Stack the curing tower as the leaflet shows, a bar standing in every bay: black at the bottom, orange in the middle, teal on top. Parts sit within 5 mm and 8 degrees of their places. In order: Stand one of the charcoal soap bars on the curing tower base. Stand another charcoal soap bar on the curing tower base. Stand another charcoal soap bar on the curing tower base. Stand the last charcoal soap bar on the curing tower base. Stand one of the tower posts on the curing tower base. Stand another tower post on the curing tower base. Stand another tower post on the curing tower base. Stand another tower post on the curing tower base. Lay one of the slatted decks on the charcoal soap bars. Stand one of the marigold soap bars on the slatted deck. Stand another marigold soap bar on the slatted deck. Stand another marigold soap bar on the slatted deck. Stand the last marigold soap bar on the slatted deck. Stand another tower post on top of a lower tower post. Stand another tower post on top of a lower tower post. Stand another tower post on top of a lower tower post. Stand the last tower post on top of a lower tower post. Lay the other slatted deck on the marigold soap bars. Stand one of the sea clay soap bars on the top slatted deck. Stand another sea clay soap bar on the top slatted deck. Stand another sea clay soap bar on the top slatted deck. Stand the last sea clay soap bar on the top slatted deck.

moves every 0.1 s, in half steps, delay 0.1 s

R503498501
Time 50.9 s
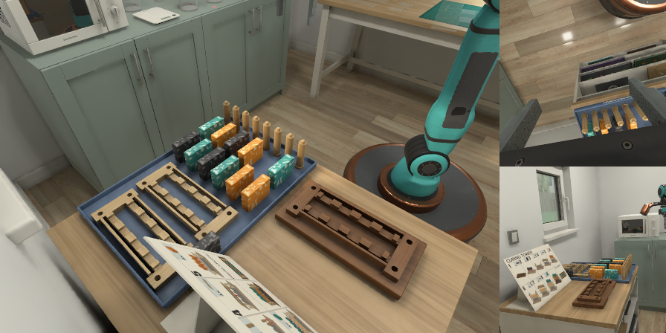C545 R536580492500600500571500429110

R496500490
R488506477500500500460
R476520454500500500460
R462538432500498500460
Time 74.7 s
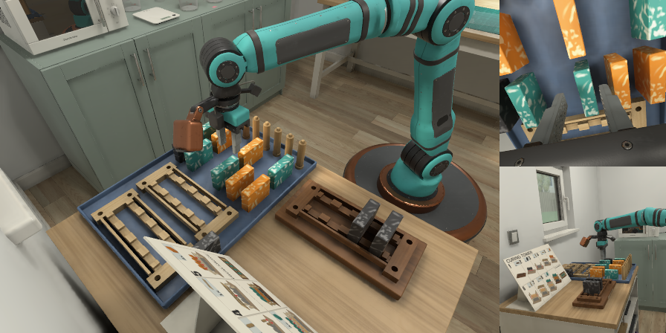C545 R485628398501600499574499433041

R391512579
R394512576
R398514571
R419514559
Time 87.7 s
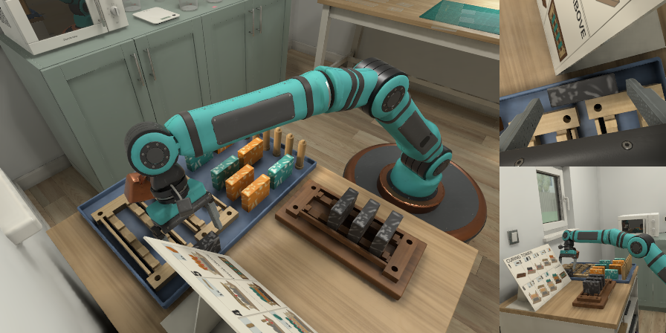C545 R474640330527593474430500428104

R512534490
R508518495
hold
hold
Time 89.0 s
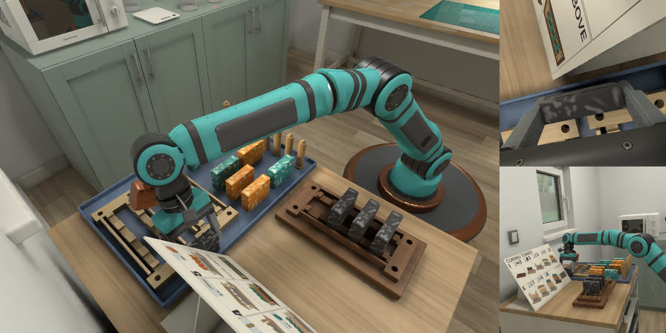C545 R475643329527593474430500428086

R518410543
R544418562
R572436580499498498500
R589452588
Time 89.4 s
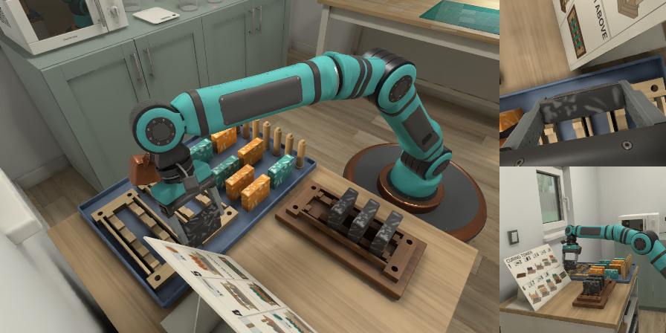C545 R478629337527593474430500428086

R602472587500496500500
R611482581
R619490572501496502500
R623496564
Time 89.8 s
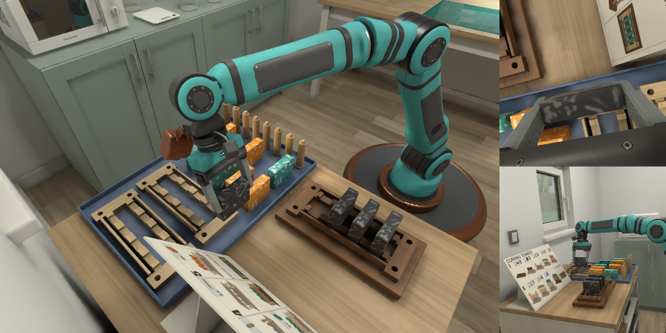C545 R495624351527593474431500427086

R629502551
R633506539502496499500
R636510525
R636514513
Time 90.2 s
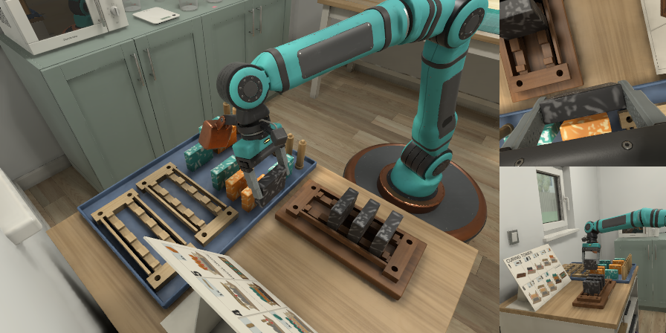C545 R517625360528593474432500426086

R634516503500496500500
R625518496
R602520492
R576518492
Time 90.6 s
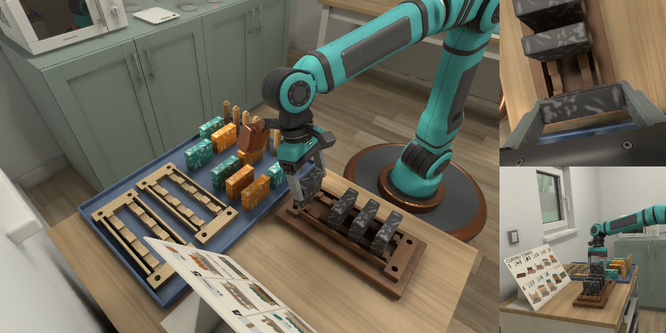C545 R539629360528593475434500425086

R542512495
hold
hold
hold
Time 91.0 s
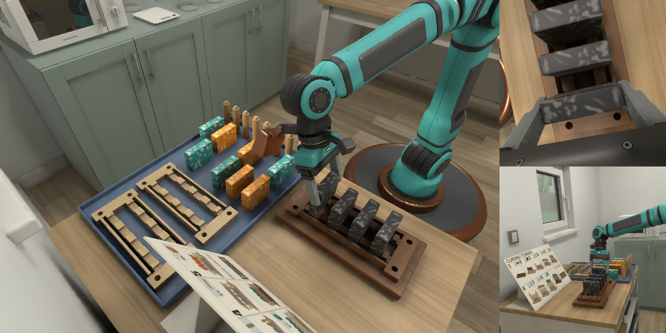C545 R546631359528593475434500425086

hold
R503506501
R503516501
R501524502
R500522500
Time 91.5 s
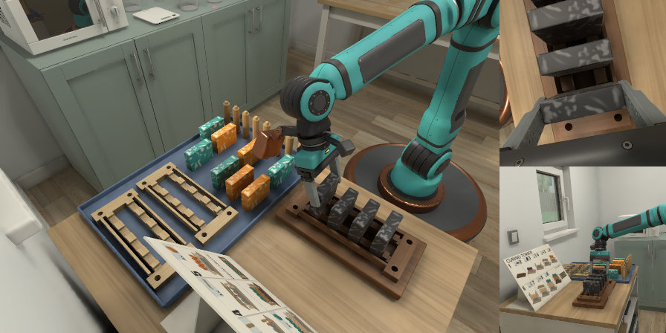C545 R546633360528593475434500425086

R500512500
hold
R503498501
hold
hold
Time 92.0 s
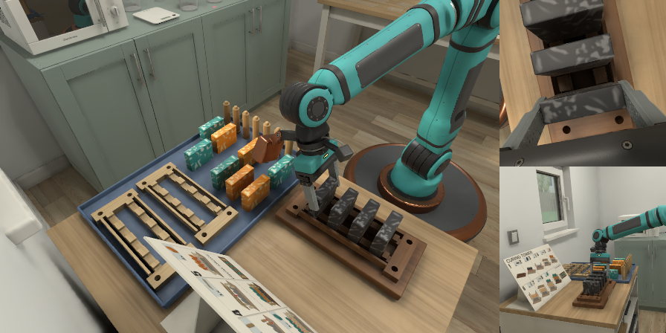C545 R546636359528593475434500425086

R503500501
R503504501500500500514
hold
hold
hold
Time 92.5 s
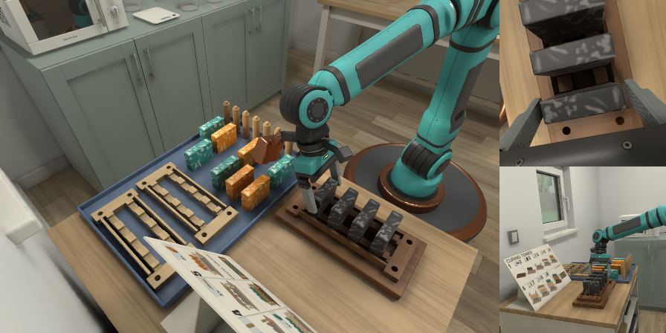C545 R546637359528593475434500425100

R501496502
R496482505
R491462513501500502500
R487440525502500503500
R485430543507500507460
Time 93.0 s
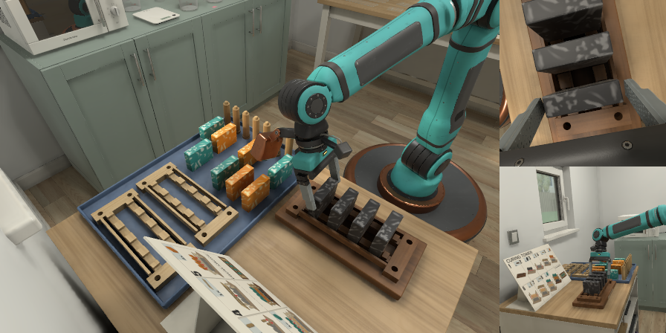C545 R545633361528593475434500425100

R486438575513500513460
R485454607517500520460
R486474632521502525466
R486488642523502526500
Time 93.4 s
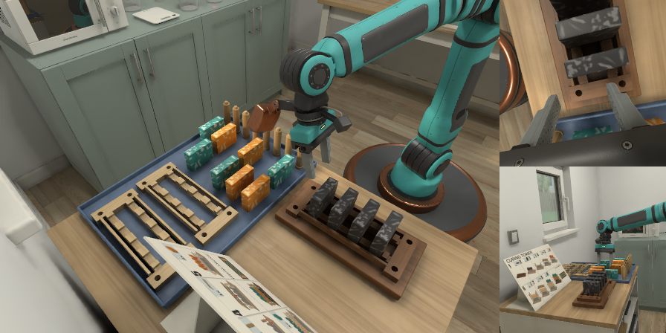C545 R542624374520596482434500425047

R484500643523502526500
R484508636523502526500
R487514610520500520500
R494516580515500516500
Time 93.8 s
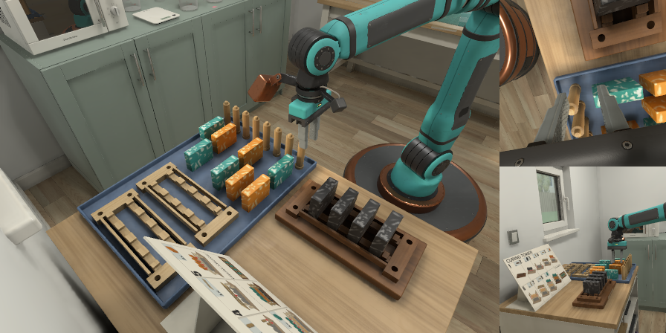C545 R539624397506600494433499426036

R497514544511500510500
hold
hold
hold
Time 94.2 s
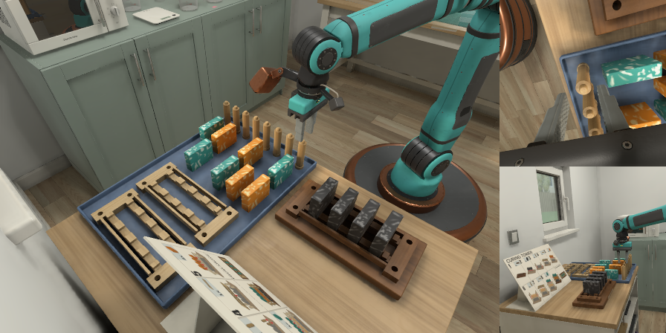C545 R538626405500600500433500426036

hold
R502512499
R502530499
R502550499
R502558499
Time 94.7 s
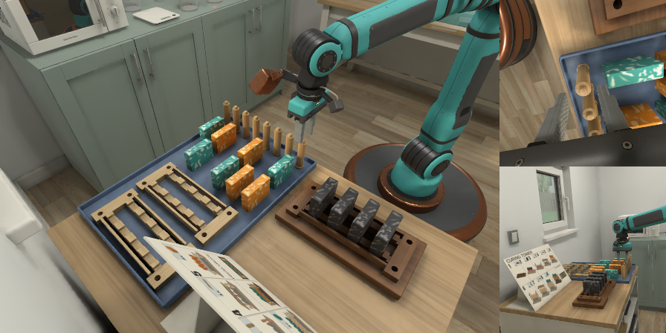C545 R538628405500600500433500426036

R503552501
R503538501
R503520501
hold
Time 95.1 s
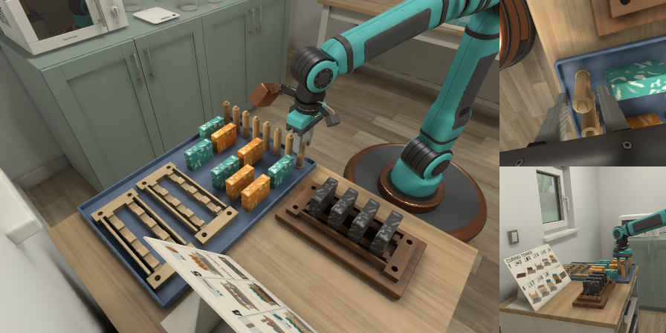C545 R538638405500600500433500426036

hold
R503496501500500500464
hold
hold
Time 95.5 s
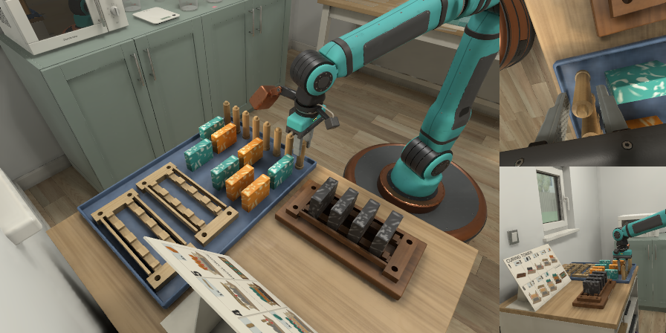C545 R538639405500600500433500426024

hold
R502494499
R502480499
R503458498
R509426485
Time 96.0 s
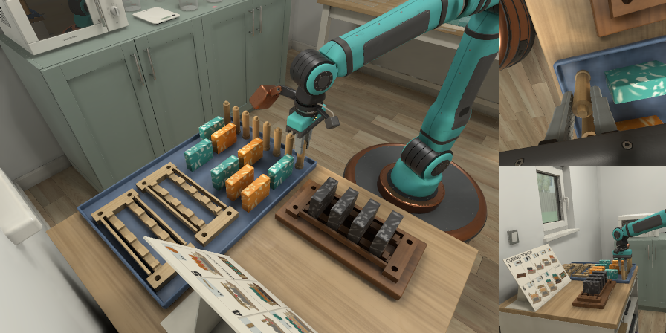C545 R538638405500600500433500426021

R517402470
R527394445
R537400424
R544414406
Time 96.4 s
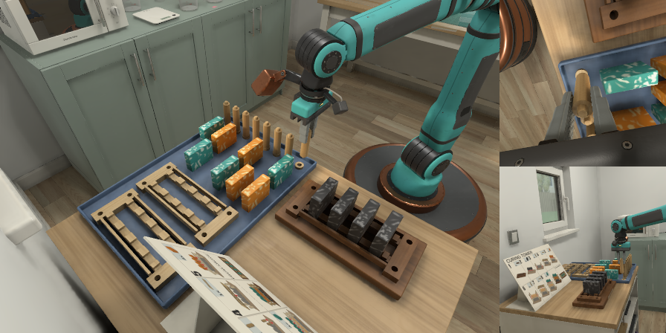C545 R540624401500600500433500426021

R550426395
R551438387498498501500
R554448383
R556458379
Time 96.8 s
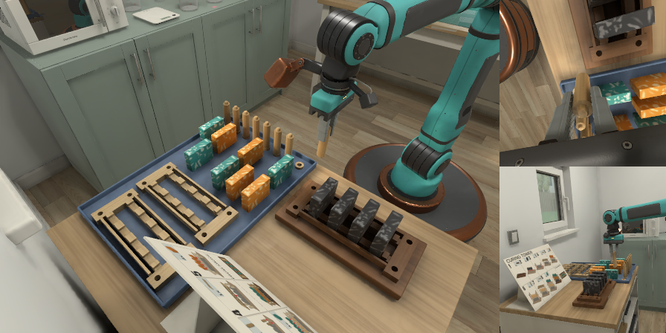C545 R547610384500600501433500426021

R556466379
R557474376
R557482376
R558490375499498498500
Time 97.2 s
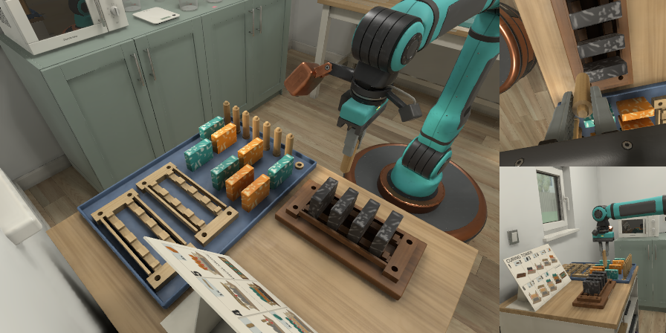C545 R557604363499600501433500425021

R557500374
R558510375
R557524376
R554542383
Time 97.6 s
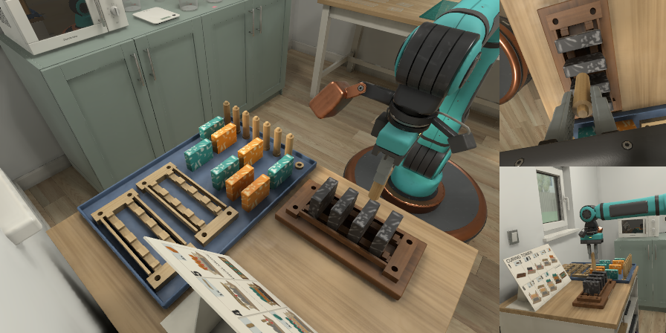C545 R566604342499600501434500425021

R548560393
R537582417
R527596442
R514588470
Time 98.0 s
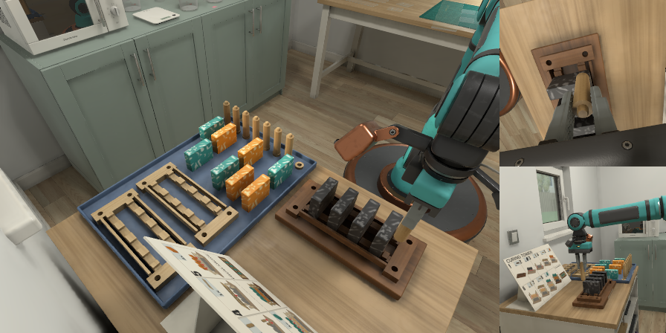C545 R575613323500600501434500425021

R507570489
R502540499
hold
hold
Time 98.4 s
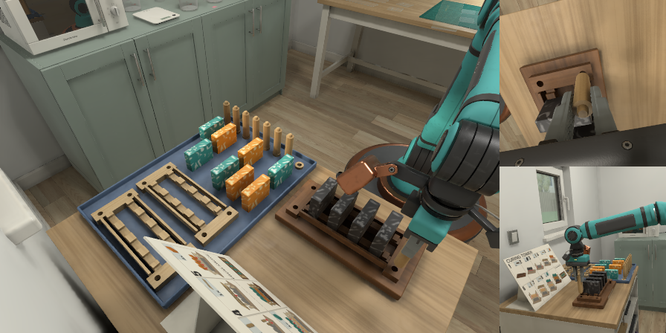C545 R577626319500600500434500425021

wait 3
R499498503
R498498504
hold
R500498504
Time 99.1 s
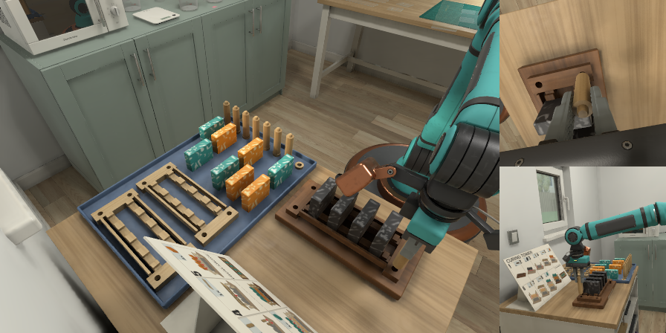C545 R576627319500600500434500425021

hold
hold
hold
R501506502
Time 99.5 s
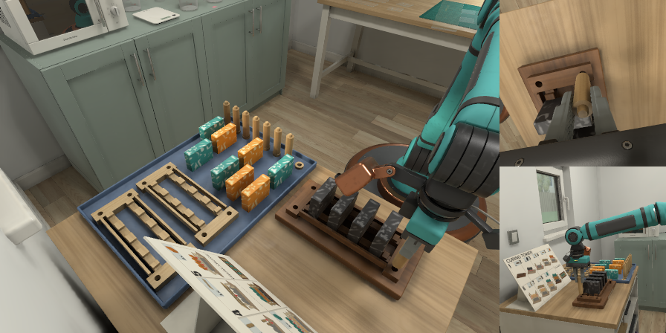C545 R576627319500600500434500425021

R501512502500498500500
R501518502
R500516500
R498516501
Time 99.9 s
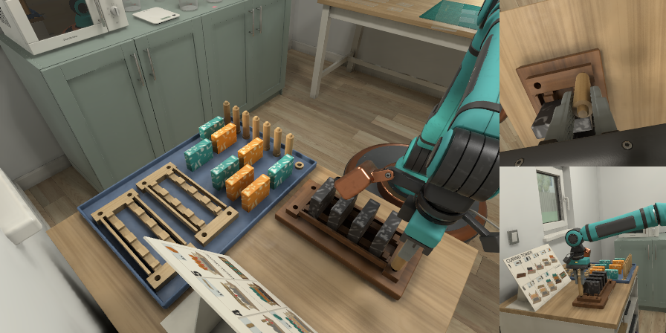C545 R576629319500600500435500424021

R499516503
hold
hold
R501500502
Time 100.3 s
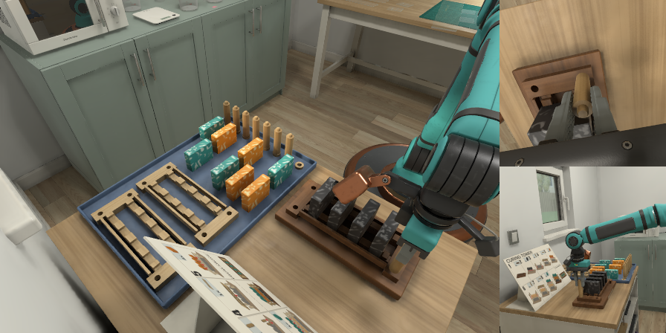C545 R576632319500600500435500424021

hold
hold
R501500502500500500514
hold
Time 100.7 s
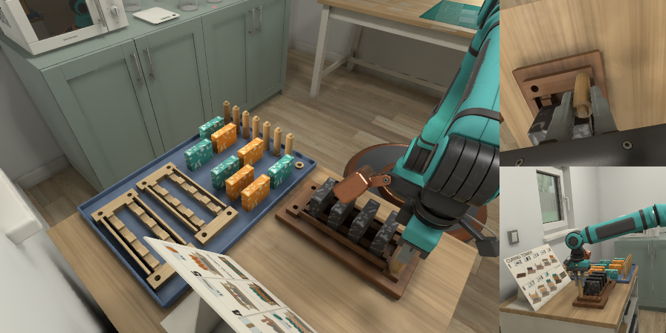C545 R576632319500600500435500424021

hold
hold
R499488503
R499472503
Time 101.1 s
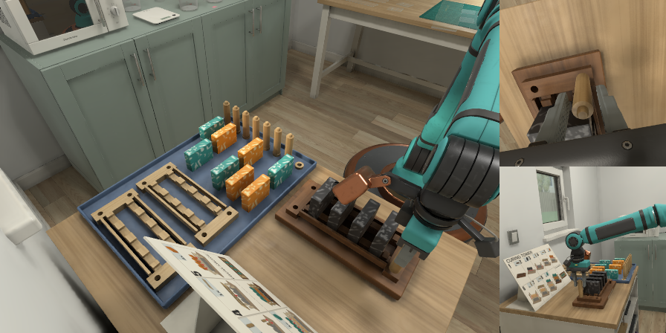C545 R576632319500600500435500424035

R500450504
R500430507
R490428525
R475444554
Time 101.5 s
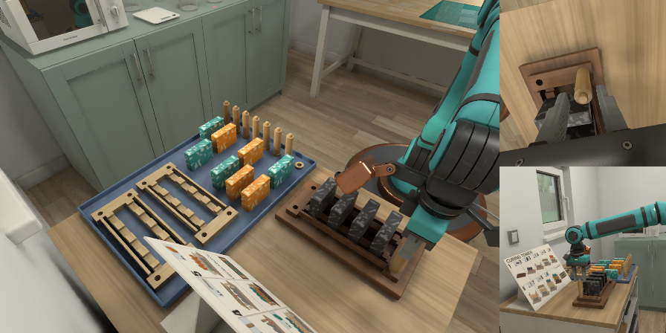C545 R576624320500600500435500424035

R458466583
R449482606500502500500
R444490616
R444496621
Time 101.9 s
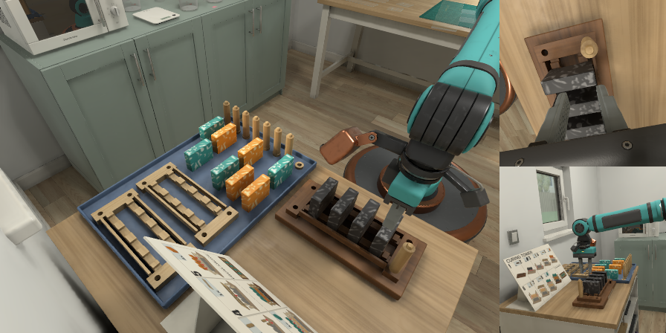C545 R569618333500600500434500425035

R442500622
R442502622
R441504620
R442506622
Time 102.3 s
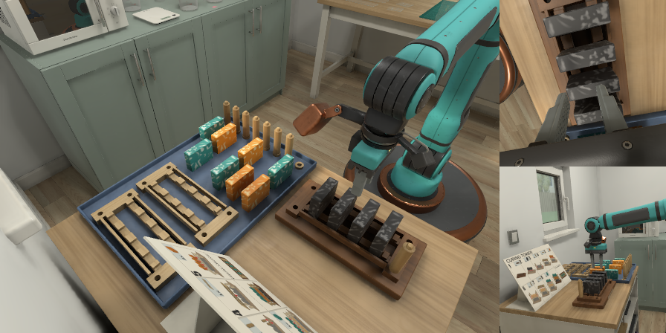C545 R559618354500600499434500425035

R441508620
R442508622501502502500
R444508621
R444510621
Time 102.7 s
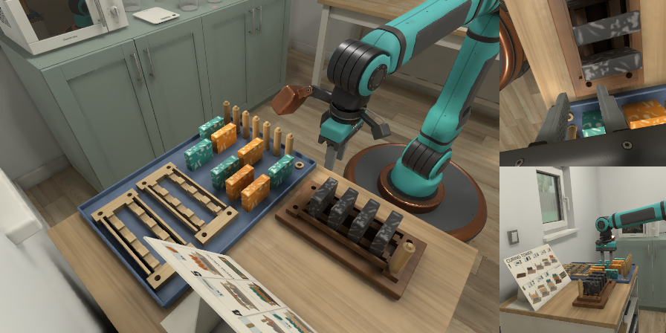C545 R549620374500600499434500425035

R443512619
R441514620
R443514619
R445516615
